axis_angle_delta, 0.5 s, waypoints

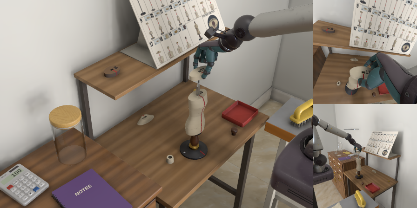R 504 39 365, 12 29 -95, 92 -39 0, 25, tips 15 19 124, 15 74 125, 6 45 63, -10 43 56, -22 42 51. Base. Camera -146 976 1070, 54 -59 -60, -74 -67 0

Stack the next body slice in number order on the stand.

position: 0.1 0.0 -2.8; rotation: 0.20 0.27 0.94 1.1; gripper: 1.1; thumb: 0.1 1.2 -0.2; index: 0.1 -1.2 -0.2; middle: 0.0 0.0 0.0; ring: 0.0 0.0 0.0; little: 0.1 -0.1 0.1
base: 0.0 0.0 0.0
